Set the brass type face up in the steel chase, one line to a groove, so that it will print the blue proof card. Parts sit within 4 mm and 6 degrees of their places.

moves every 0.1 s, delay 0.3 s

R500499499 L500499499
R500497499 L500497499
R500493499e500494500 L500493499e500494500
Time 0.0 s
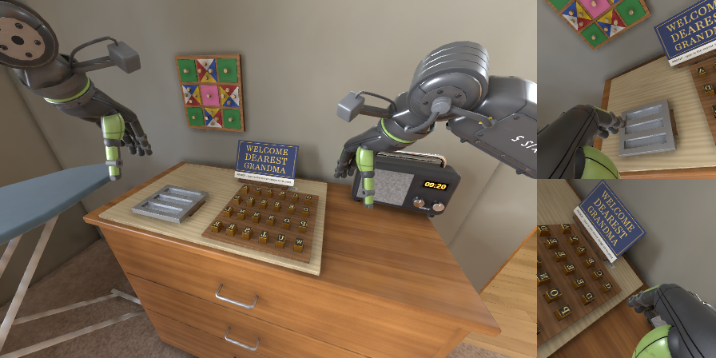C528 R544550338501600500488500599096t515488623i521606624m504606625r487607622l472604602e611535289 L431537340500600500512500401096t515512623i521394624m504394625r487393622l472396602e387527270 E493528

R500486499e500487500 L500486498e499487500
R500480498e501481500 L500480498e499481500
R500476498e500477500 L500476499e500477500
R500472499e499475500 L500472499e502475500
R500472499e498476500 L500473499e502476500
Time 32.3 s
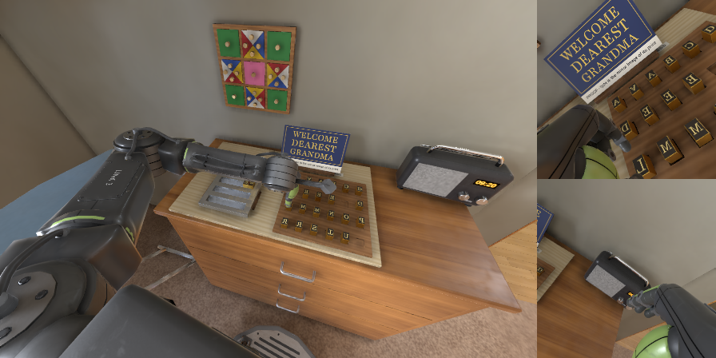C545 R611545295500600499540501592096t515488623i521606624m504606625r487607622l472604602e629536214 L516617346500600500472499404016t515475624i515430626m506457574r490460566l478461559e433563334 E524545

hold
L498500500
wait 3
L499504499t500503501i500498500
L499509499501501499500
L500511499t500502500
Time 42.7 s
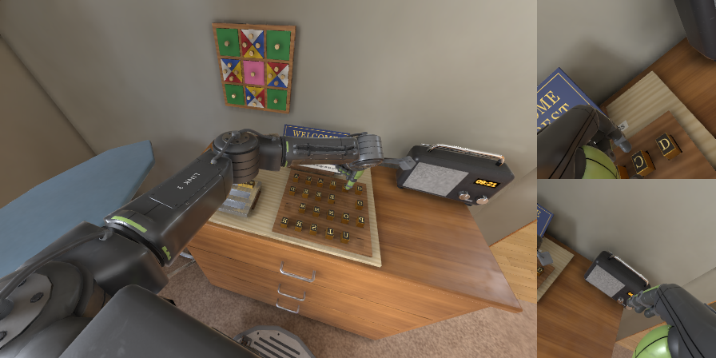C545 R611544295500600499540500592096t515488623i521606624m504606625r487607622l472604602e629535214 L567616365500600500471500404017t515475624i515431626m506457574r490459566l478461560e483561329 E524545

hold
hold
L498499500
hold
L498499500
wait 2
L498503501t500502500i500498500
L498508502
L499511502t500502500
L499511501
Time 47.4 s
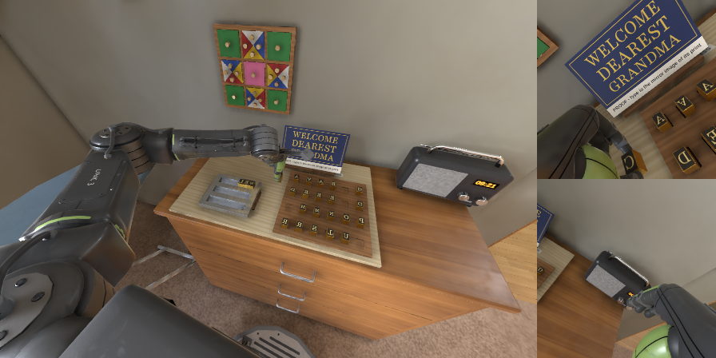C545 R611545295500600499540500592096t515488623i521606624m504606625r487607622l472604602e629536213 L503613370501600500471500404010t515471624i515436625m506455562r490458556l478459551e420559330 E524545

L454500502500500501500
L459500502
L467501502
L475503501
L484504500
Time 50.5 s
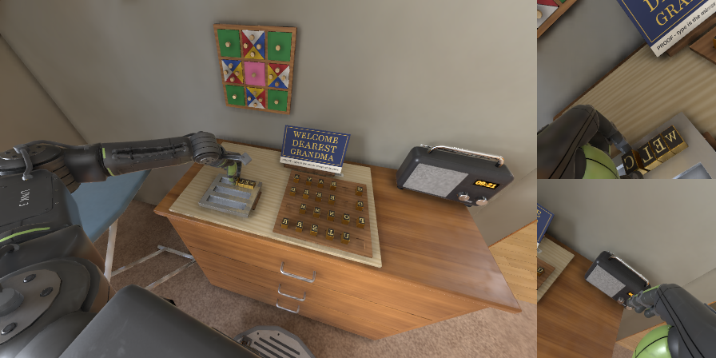C545 R611545295500600499540501592096t515488623i521606624m504606625r487607622l472604602e630536214 L470621372500600498472498404010t515471624i515436625m506455562r490458556l478459551e396559314 E524545

L501501499
L500500499
hold
hold
Lt500491498i501509498
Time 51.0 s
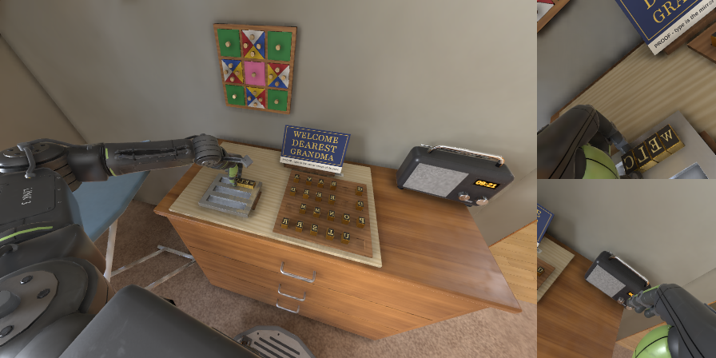C545 R611545295500600499540501592096t515488623i521606624m504606625r487607622l472604602e630536214 L471622372500600498472498404010t515471624i515436625m506455562r490458556l478459551e397558314 E524545

Lt500499500i500501500
Lt500502500i500498500
Lt500504500i500496500
Lt500504500
L500498499t500502500
L500493499
L500487499i500498500m500501502r500501501l500500501
L503483498i500499500m500501506r500503503l501502503
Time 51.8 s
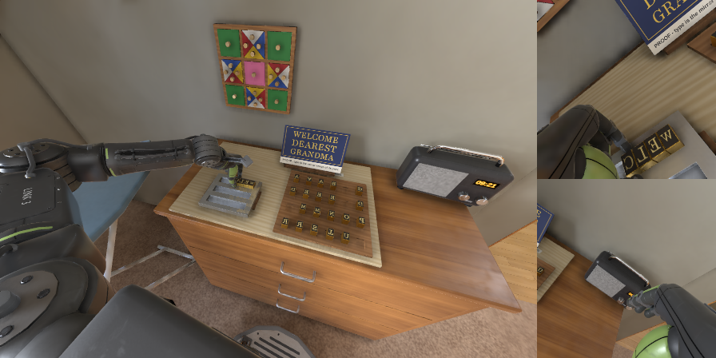C545 R611545295500600499540501592096t515488623i521606624m504606625r487607622l472604602e630536214 L471622372500600498472498404017t515476625i515432626m506455562r490458556l478459551e397558314 E524545

L509482495m500502507r500501506l501501505
L518485491m500502505r500500505l500501503
L526489488m500500506r500500503l500500502
L535494484m500499504r500500502l500500502
L542498480m500499504r500500502
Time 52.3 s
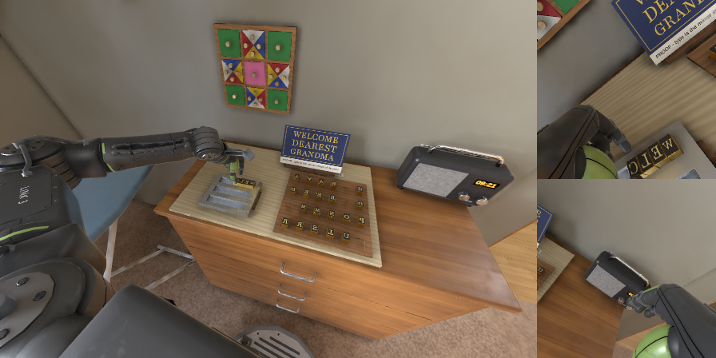C545 R611545295500600499540501592096t515488623i521606624m504606625r487607622l472604602e630536214 L475615370500600498472498404017t515476624i515430626m506458569r490460561l478461555e399557316 E524545

L546500478r500500502l501500502e534503523
L549499477m500499501r500500502l501500502e541501524
L550498476r500500502
L550499476l500500502
L550499476l500500501
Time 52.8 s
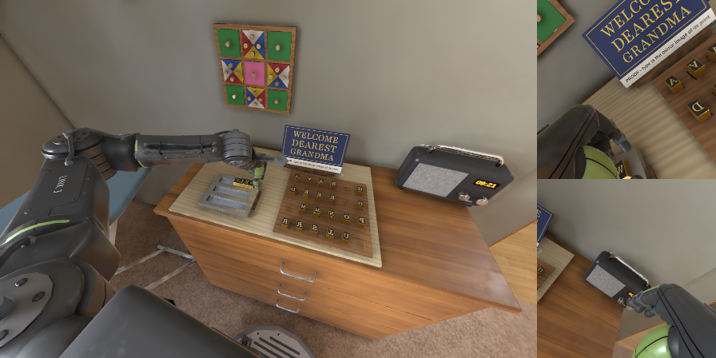C545 R611545295500600499540501592096t515488623i521606624m504606625r487607622l472604602e630536214 L497614360500600498472498404017t515476624i515430626m506457574r490460565l479461558e414558327 E524545

L550499477501500499500e553504513
L550499477e552501510
L549499477
L549499476
L548498476
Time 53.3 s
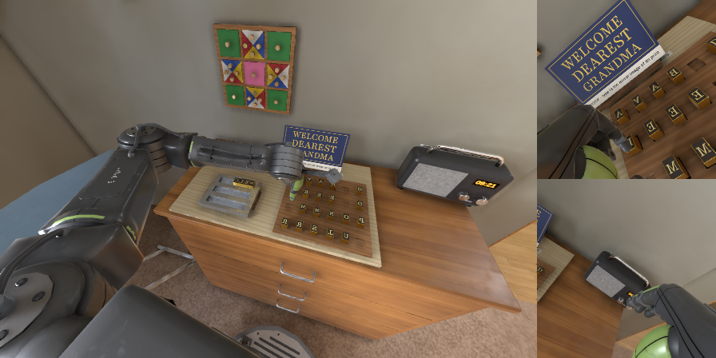C545 R611545295500600499540500592096t515488623i521606624m504606625r487607622l472604602e629536213 L525614348500600499472499404017t515476624i515430626m506456574r490460566l478461560e441561335 E524545

L544500479e549500495
L539501481
L531503485
L524505488
L515505492
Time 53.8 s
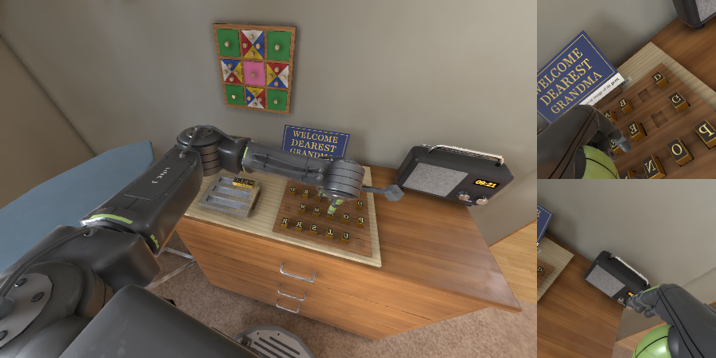C545 R611545295500600499540501592096t515488623i521606624m504606625r487607622l472604602e629536214 L550614337500600499472499404017t515476624i515430626m506456574r490460566l478461560e468561334 E524545

L508504495
L503502498
hold
hold
hold
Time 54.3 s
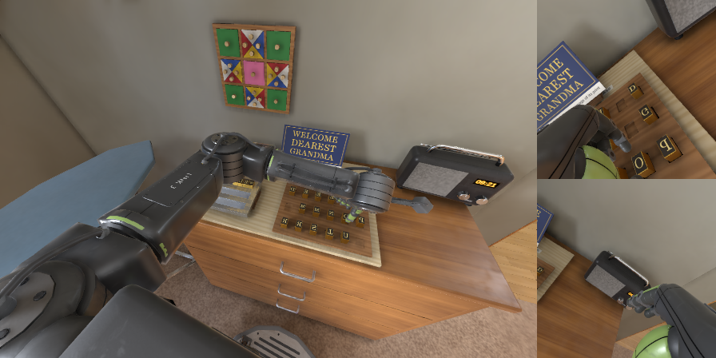C545 R611545295500600499540501592096t515488623i521606624m504606625r487607622l472604602e629536214 L558616333500600499472499404017t515476624i515430626m506456574r490460566l478461560e477564331 E524545

hold
L498499500
hold
L498499500
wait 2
L499503500501501500500t500502500i500498500
L499508501
L499511501
L499511501
L499508500
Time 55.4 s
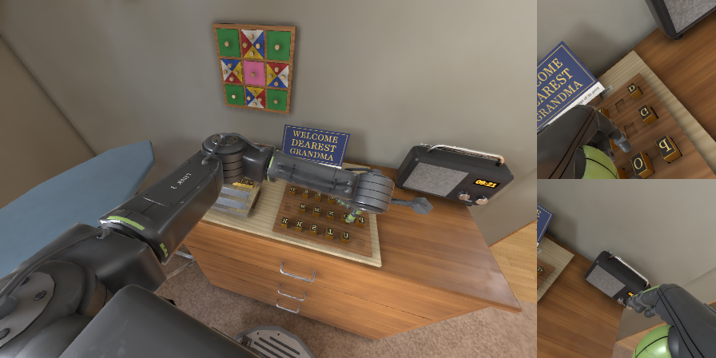C545 R611545295500600499540501592096t515488623i521606624m504606625r487607622l472604602e629536214 L558617334500600500471500404019t515477624i515429626m506456574r490460566l478461560e476565331 E524545

L499505499
L499502499
hold
hold
Lt501494500i500507500
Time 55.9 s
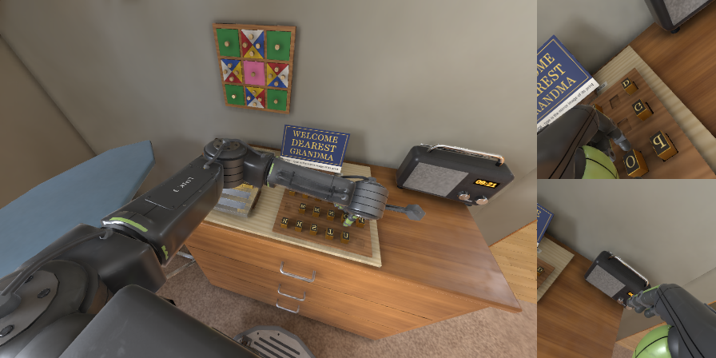C545 R611545295500600499540501592096t515488623i521606624m504606625r487607622l472604602e629536214 L558622334500600500471500404020t515478624i515429626m506456574r490460566l478461560e476567331 E524545

hold
Lt500494500i500507500
Lt500495500i500502499
Lt500497499i501506498
Lt501491498i502512497m500500498r500500498l500500498
Lt501485495i502518495m500500497r500500497l501500497
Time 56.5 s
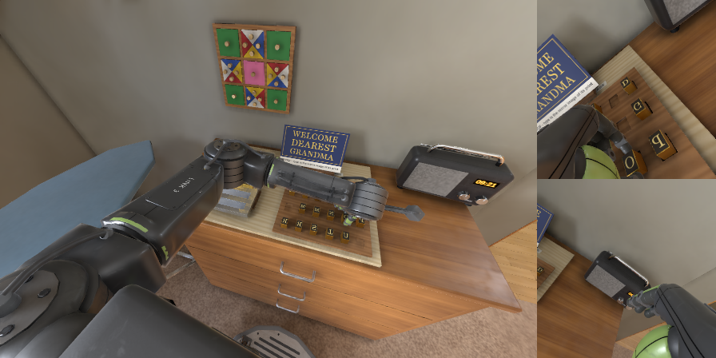C545 R611545295500600499540501592096t515488623i521606624m504606625r487607622l472604602e629536214 L558622334500600500471500404012t515472625i515434626m506456574r490460566l478461560e476567331 E524545

Lt501483494i502518494m500500497r500500497
L499499499t502482495i503518494m500500497r500500497l501499497
L499498499m500500497r500500497
L499493499m500500497r500500497l500500498
L498487499m500500497r500500497l500500498
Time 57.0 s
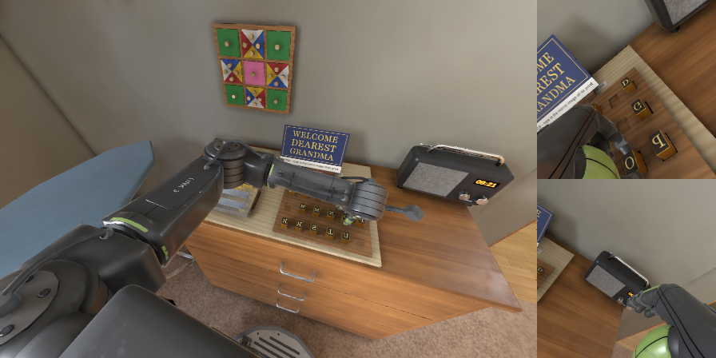C545 R611545295500600499540501592096t515488623i521606624m504606625r487607622l472604602e629536214 L558623334500600500471500404010t515471624i515436625m506456571r490460563l479461557e476567331 E524545

L495480501e497487503
L490477504m500500497r500499497l500499498
L482480507
L474486510m500500497l500499498
L465492514
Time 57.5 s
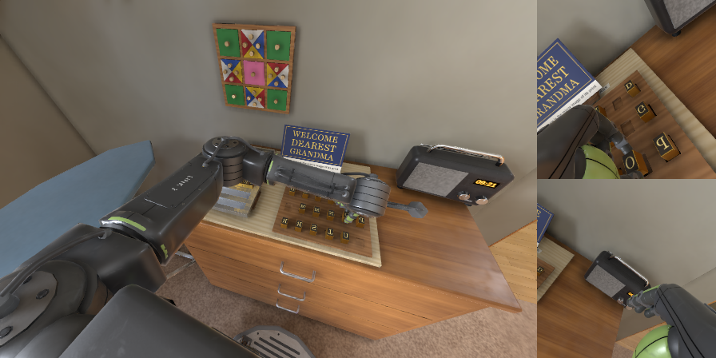C545 R611545295500600499540501592096t515488623i521606624m504606625r487607622l472604602e629536214 L557617335500600500471500404010t515471624i516436626m507456567r490460559l479460553e474563332 E524545

L459497517m500499498r500499499l500499499
L454499519e453495506
L452499520
L451498520r499498499
L452498519
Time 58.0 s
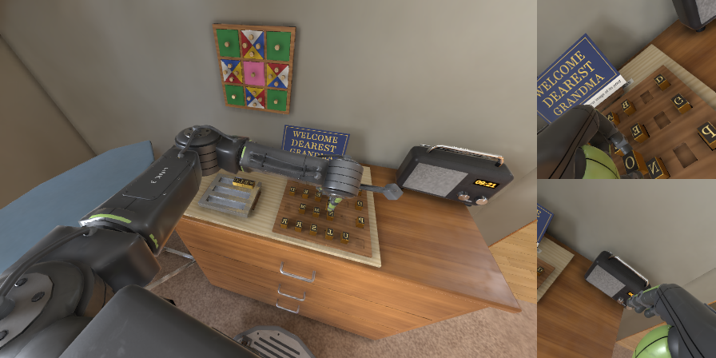C545 R611545295500600499540501592096t515488623i521606624m504606625r487607622l472604602e629536214 L540612342500600500471500404010t515471624i516436626m507455563r490459556l478458551e455561336 E524545

L452499520e451495492
L451499520
L451499520
L451500520
L452499520
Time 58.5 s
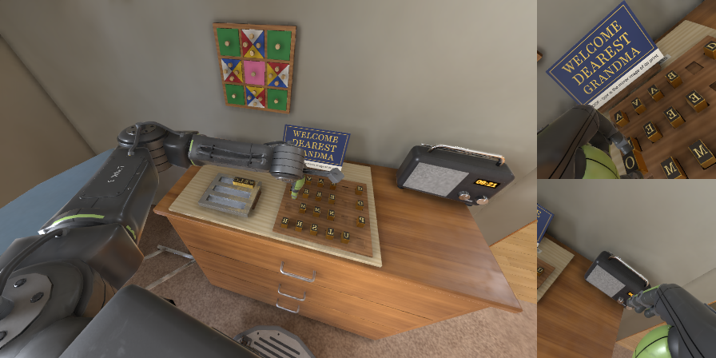C545 R611545295500600499540501592096t515488623i521606624m504606625r487607622l472604602e629536214 L515612352500600500471500404010t515471624i516436626m507455563r489457556l478458551e428559332 E524545

L452499520e459494478
L452499520e463493477
L452499519e466493476
L455499518
L461499516
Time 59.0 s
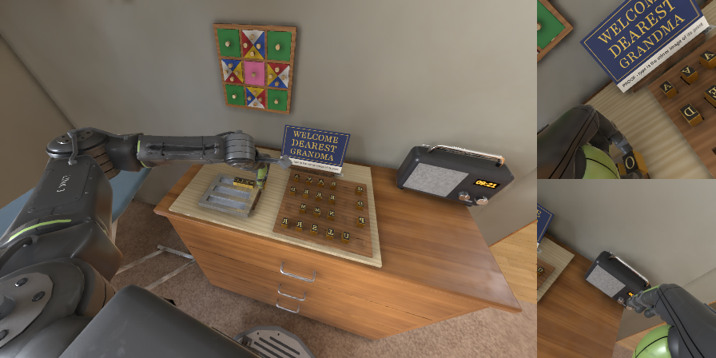C545 R611545295500600499540501592096t515488623i521606624m504606625r487607622l472604602e630536214 L489613363500600500471500404010t515471624i516436626m507455563r489457556l478458551e405557321 E524545

L469502512
L476503509
L484503506
L490502504
L496501501
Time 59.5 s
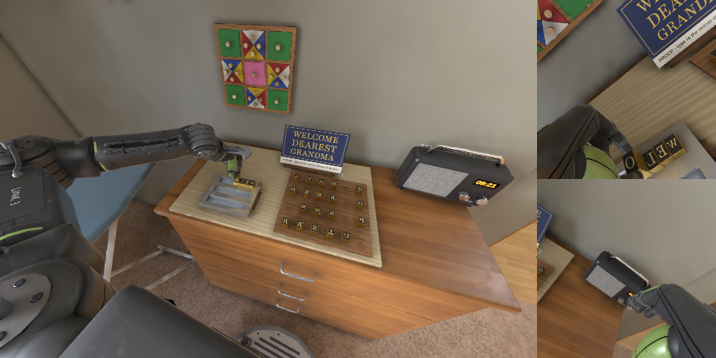C545 R611545295500600499540501592096t515488623i521606624m504606625r487607622l472604602e630536214 L469614372500600500471500404010t515471624i516436626m507455563r489457556l478458551e394556311 E524545

hold
hold
hold
hold
hold
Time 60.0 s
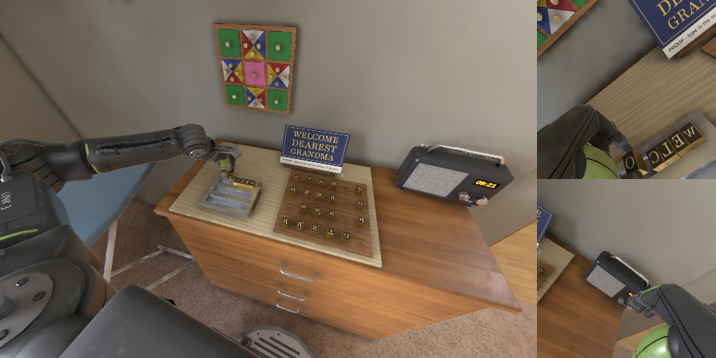C545 R611545295500600499540501592096t515488623i521606624m504606625r487607622l472604602e630536214 L465615373500600500471500404010t515471624i516436626m507455563r489457556l478458551e393556310 E524545

L501498498
L502498498
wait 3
L500500500
L500501501500499501500
L500502500499498501500
L500503500
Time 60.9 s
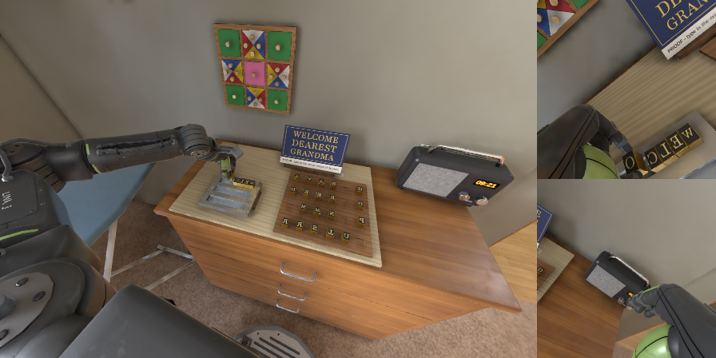C545 R611545295500600499540501592096t515488623i521606624m504606625r487607622l472604602e630536214 L466615373500600500471500404010t515471624i516436626m507455563r489457556l478458551e393556311 E524545

L500504499
L499504499
L499504499
L499505499
L500505499
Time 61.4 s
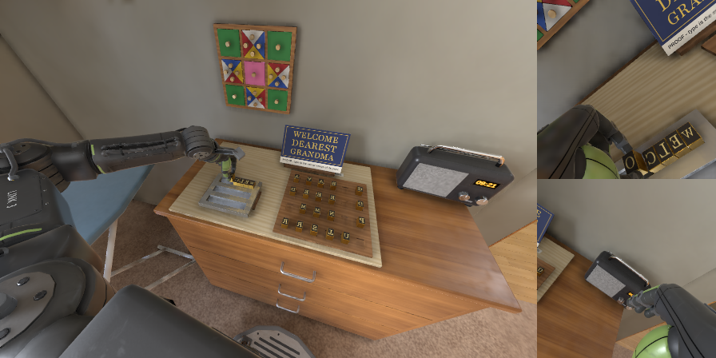C545 R611545295500600499540501592096t515488623i521606624m504606625r487607622l472604602e630536214 L466617374499600499473499404010t515471624i516436626m507455563r489457556l478458551e394557311 E524545

L500504499
L500504499
L501503499
L502502499t503482494
L502501499
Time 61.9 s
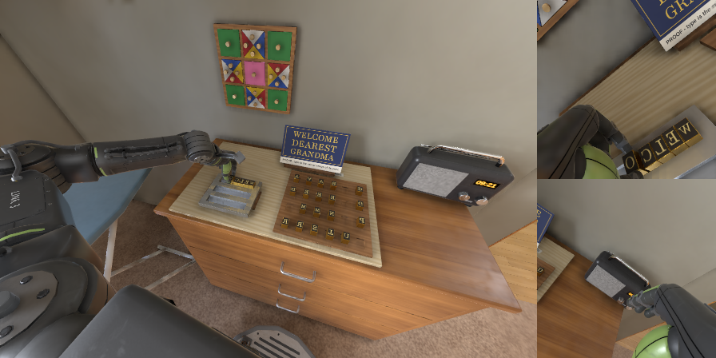C545 R611545295500600499540501592096t515488623i521606624m504606625r487607622l472604602e630536214 L466620374499600499473499404010t515471624i516436626m507455563r489457556l478458551e394558312 E524545

L501501498
hold
hold
Lt502484495i502516495
L500499499t501493498i501507498
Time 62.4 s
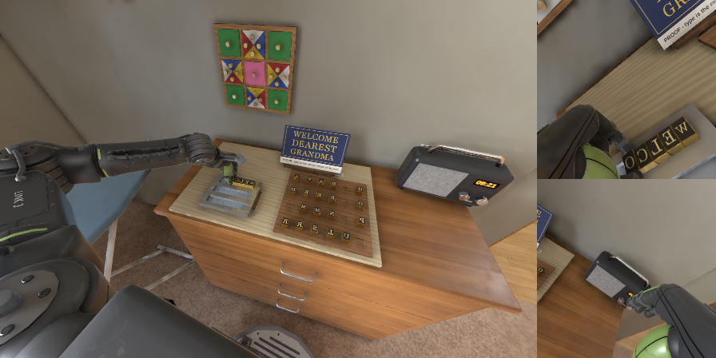C545 R611545295500600499540501592096t515488623i521606624m504606625r487607622l472604602e630536214 L466622373500600499473499404010t516471624i516436626m507455563r489457556l478458551e395558312 E524545

Lt500501500i500499500
Lt500502500i500497500
Lt500504500i500496500
L500498499
L500493499i500498500m500501502r500501501l500501501
L500487499m500501505r500501502
L503483497m500500506r500502506l501502505
L508483495m500500506r500501504l501501503
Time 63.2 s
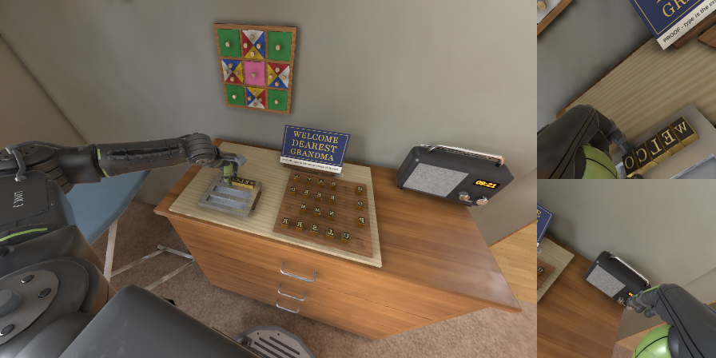C545 R611545295500600499540501592096t515488623i521606624m504606625r487607622l472604602e630536214 L466621373499600499473499404017t515475624i516431626m507455563r490457556l478458551e395558312 E524545

L516487491m500500506r500501506l501501506
L524491487m500501504r500501505
L532495483m500501503l501501504e517498516
L539497480
L543499477r500500501
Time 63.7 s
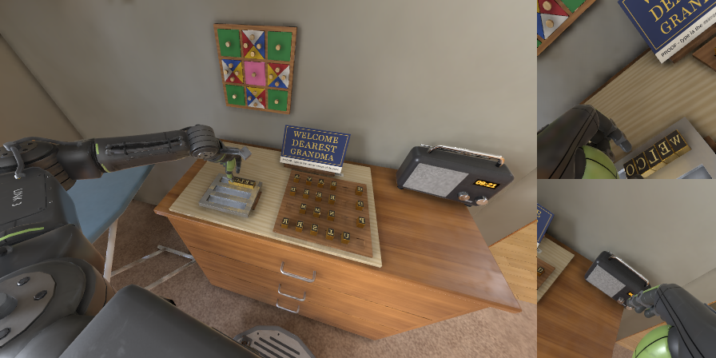C545 R611545295500600499540501592096t515488623i521606624m504606625r487607622l472604602e630536214 L473614370500600499473499404017t515476624i516431626m507456572r490459564l478461558e397557315 E524545

L545499476501501500500
L546499476
L546499476
L546500475e544504520
L545500475e546503517
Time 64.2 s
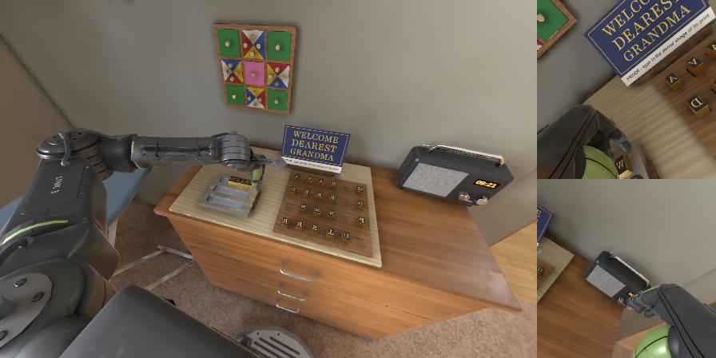C545 R611545295500600499540501592096t515488623i521606624m504606625r487607622l472604602e629536214 L496613359499600500472500404017t515476624i516431626m507457574r490460566l479461560e413559326 E524545

L542500478e544502514
L537501480
L529503484
L522504488500501499500
L513506492
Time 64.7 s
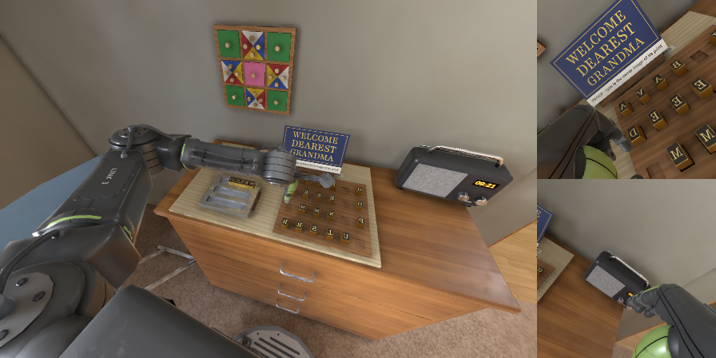C545 R611545295500600499540501592096t515488623i521606624m504606625r487607622l472604602e629536214 L519614347499600500472500404017t515476624i516431626m507457574r490460566l479461560e436561334 E524545

L507505495
L503502498
hold
hold
hold
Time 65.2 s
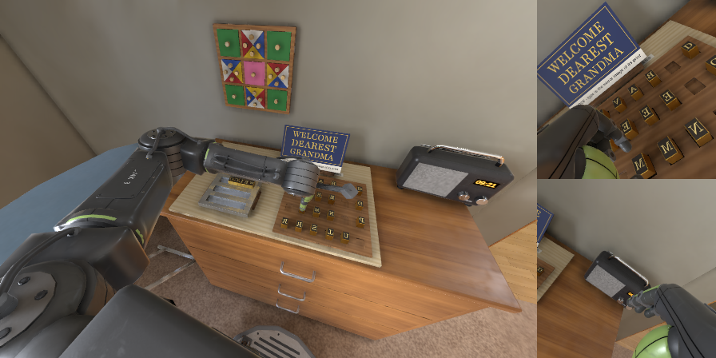C545 R611545295500600499540501592096t515488623i521606624m504606625r487607622l472604602e629536214 L527617343500600500471500404017t515476624i516431626m507457574r490460566l479461560e444563335 E524545

hold
hold
L497500500
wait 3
L499503500t500502500i500498500
L499508500
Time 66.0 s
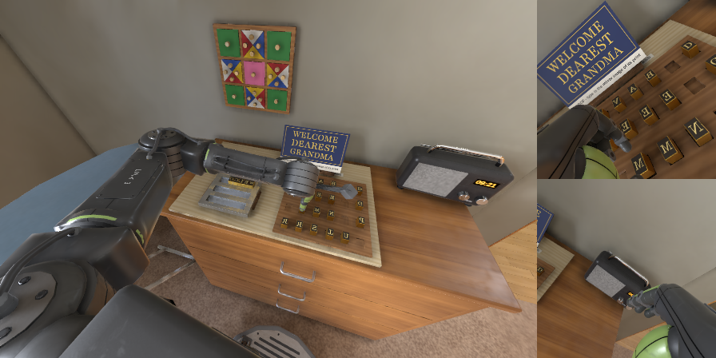C545 R611545295500600499540501592096t515488623i521606624m504606625r487607622l472604602e629536214 L526617343500600500471500404017t515476624i516431626m507457574r490460566l479461560e444563335 E524545

L499511499
L499511500
L499508500
L499505499
L499502499
hold
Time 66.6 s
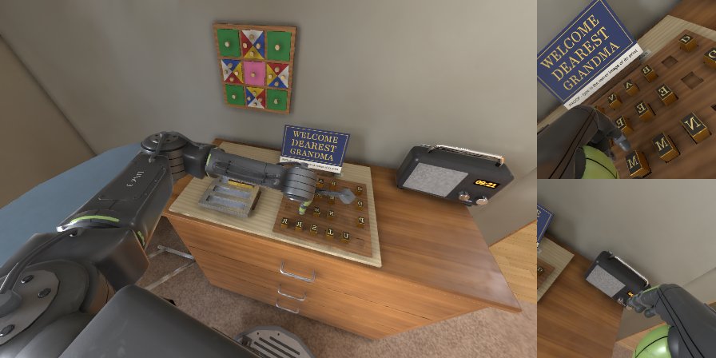C545 R611545295500600499540501592096t515488623i521606624m504606625r487607622l472604602e629536214 L526622344500600500472500404020t515478624i516429626m507457574r490460566l479461560e444566335 E524545

L499499500
hold
Lt500494500i500506499
Lt500490500
Lt500496500
Lt500496500i500503500
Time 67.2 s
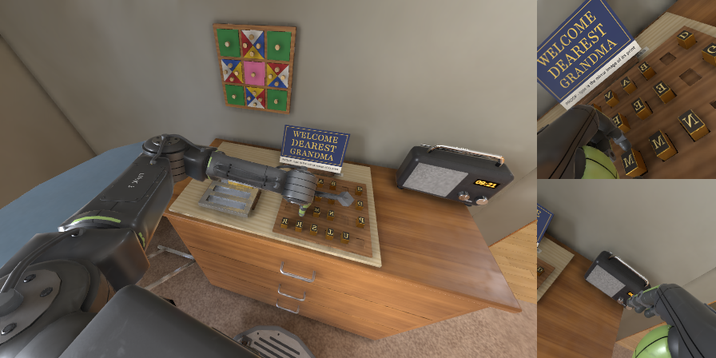C545 R611545295500600499540501592096t515488623i521606624m504606625r487607622l472604602e629536214 L526623344500600500471500404018t515476624i516430626m507457574r490460566l479461560e444567335 E524545

Lt500497499
Lt501490498i501509498m500500498r500500498l500499498
Lt501485495i502515495m500500497r500500497l501500497
Lt501485495i502515495m500500497r500500497l501500497
Lt501484495i502516495m500500497r500500497l501500497
Lm500500497r500500497
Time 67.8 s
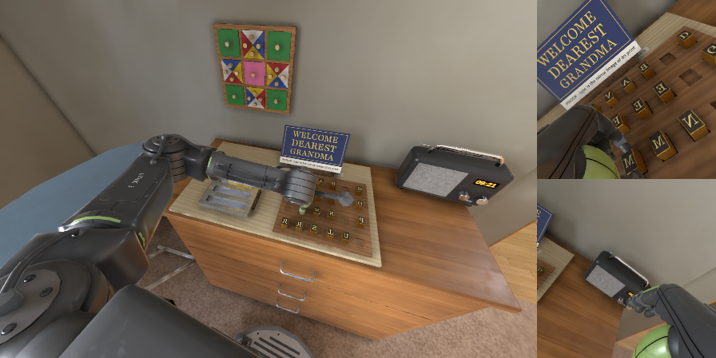C545 R611545295500600499540501592096t515488623i521606624m504606625r487607622l472604602e629536214 L526623344500600500471500404009t515470624i516435625m507457572r490460564l479461558e444567335 E524545

L499498499m500500497r500500497l500500498
L499493499m500500497r500499497l500500498e501494501
L498487500e500491501
L495481501m500500497r500499497l500499498e497489501
L491478503e491487501
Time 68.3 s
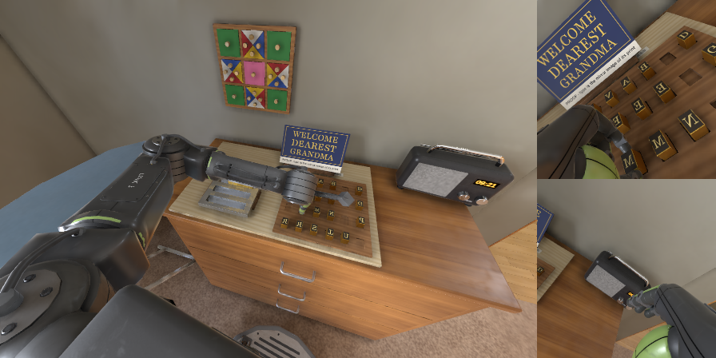C545 R611545295500600499540501592096t515488623i521606624m504606625r487607622l472604602e629536214 L526622343500600500471500404009t515470624i515435625m507457567r490460560l479461554e444566335 E524545

L484480507
L477486510m500499498r500499499l500499499
L468493513
L462497517
L458498519m500499500r499499499l500499499
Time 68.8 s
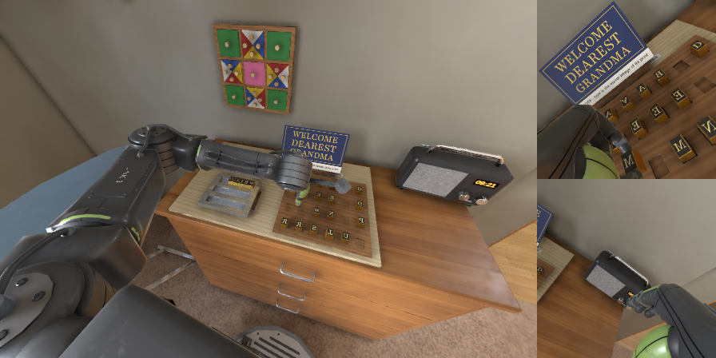C545 R611545295500600499540501592096t515488623i521606624m504606625r487607622l472604602e629536214 L520614346500600500472500404009t515470624i515435625m507456564r490459557l478460552e437561335 E524545

L457499520e459493485
L456499520
L455499520
L455499520
L456498520
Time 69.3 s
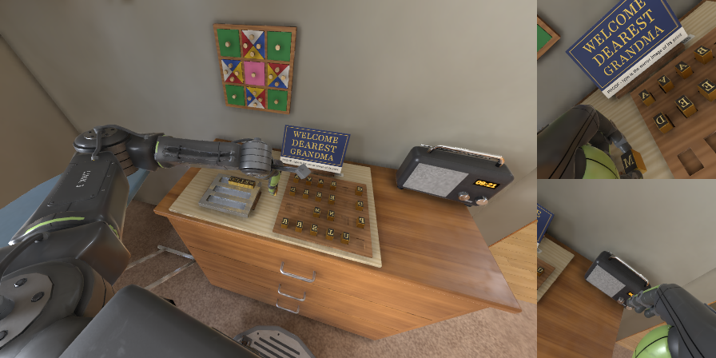C545 R611545295500600499540501592096t515488623i521606624m504606625r487607622l472604602e629536214 L499613356500600500471500404010t515470624i515435625m507455563r489457556l478458551e415558327 E524545

L457498520
L457499519
L460500518
L464500516
L471501513
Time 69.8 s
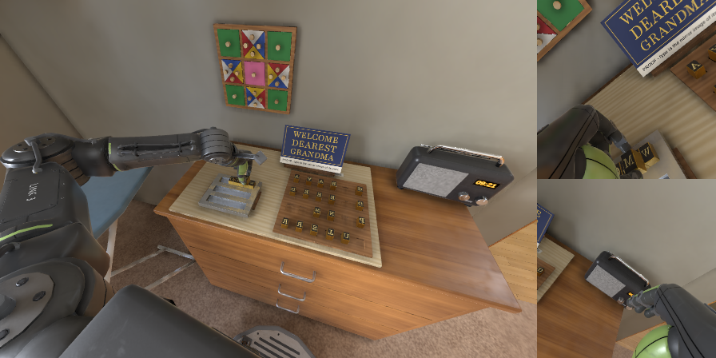C545 R611545295500600499540501592096t515488623i521606624m504606625r487607622l472604602e630536214 L476613367500600500471500404010t515470624i515435625m507455563r489457556l478458551e397557315 E524545

L478503509501499500500
L486503505
L492503503
L496501501
hold
